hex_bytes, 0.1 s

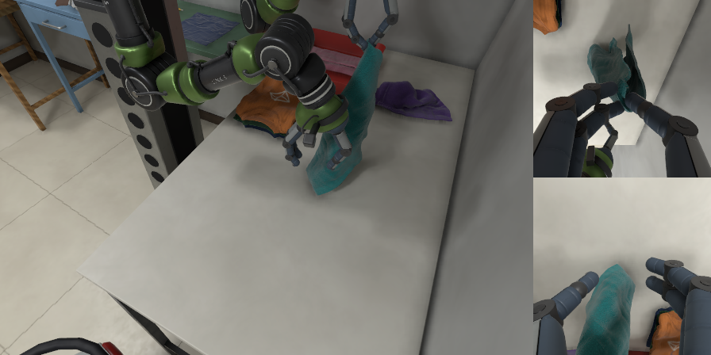R 97 456 442, 0 100 0, -96 0 29, 52, tips 0 -35 145, 12 34 146, -12 34 147. L 199 292 614, 15 98 -9, 93 -17 -33, 3, tips 0 12 145, 12 -13 147, -12 -3 146. Base. Camera 659, 0 76 65, 100 0 0

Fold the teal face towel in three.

800800800800800800955800800800800800800800800800800800800800800800FFF800800800800800800800800800800800800
